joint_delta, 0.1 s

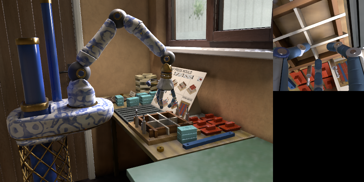R joints -2 34 -25 106 22 50 -78, 473 -121 116, -7 8 -99, 74 67 0, 43, tips 0 -29 146, 25 15 146, -26 14 147. Torso joints 542. Base. Camera -78 -1224 468, 33 92 -21, 94 -35 -4

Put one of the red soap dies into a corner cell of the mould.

R534535535412493548431501t500500500i500500500m499500500 B500500500
